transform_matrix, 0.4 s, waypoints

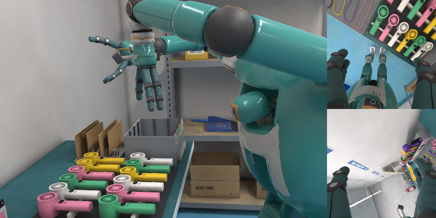R 496 -376 409, 95 30 -10, -21 35 -91, 126, tips 0 -75 146, 12 74 147, -12 74 147. L 435 -59 317, 0 0 -100, 0 -100 0, 126, tips 0 75 145, 12 -74 147, -12 -74 147. Base. Camera 687 801 497, -32 -92 -23, -94 34 -5
right matrix: 0.236 -0.209 0.949 0.496 -0.889 0.348 0.298 -0.376 -0.392 -0.914 -0.104 0.409; gripper: 0.126; thumb: 0.000 -0.075 0.146; index: 0.012 0.074 0.147; middle: -0.012 0.074 0.147
left matrix: 1.000 0.000 0.000 0.435 0.000 -1.000 -0.002 -0.059 0.000 0.002 -1.000 0.317; gripper: 0.126; thumb: 0.000 0.075 0.145; index: 0.012 -0.074 0.147; middle: -0.012 -0.074 0.147
base: 0.000 0.000 0.000

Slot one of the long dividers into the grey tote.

right matrix: -0.170 -0.313 0.934 0.506 -0.695 0.710 0.112 -0.418 -0.698 -0.630 -0.339 0.380
left matrix: 1.000 0.000 0.001 0.436 0.000 -1.000 -0.002 -0.059 0.001 0.002 -1.000 0.317
